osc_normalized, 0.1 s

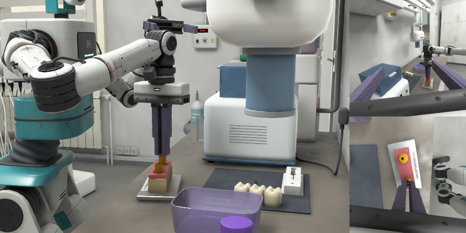R 394 -271 930, 0 0 -100, -94 35 0, 8. L 394 174 1230, 35 -93 -7, -93 -35 7, 128. Base. Camera 512 -1358 1203, -8 98 -17, 100 8 -1

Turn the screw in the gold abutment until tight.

[0.000, 0.000, 0.000, 0.000, 0.000, 0.000, 0.65, 0.000, 0.000, 0.000, 0.000, 0.000, 0.000, -1.00, 0.000, 0.000, 0.000]
